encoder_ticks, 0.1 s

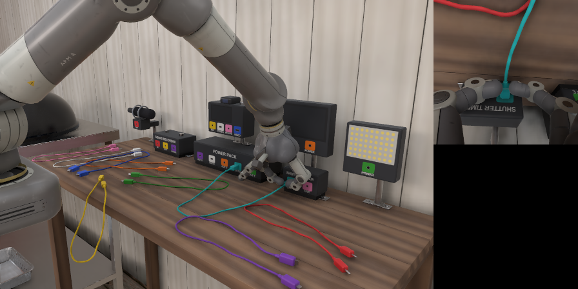R joints 60 47 44 96 -47 36 -102, 677 -277 35, 39 0 -92, -1 100 0, 8, tips 0 -17 158, 30 126 155, 0 15 160, -30 121 160. Torso joints 718. Base. Camera -115 -783 392, 70 67 -25, 69 -72 0
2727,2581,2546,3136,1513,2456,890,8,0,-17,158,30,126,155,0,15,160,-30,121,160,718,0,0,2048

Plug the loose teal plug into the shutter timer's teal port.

2722,2578,2542,3137,1513,2453,902,0,0,-4,150,30,127,156,0,-7,147,-30,129,152,718,0,0,2048
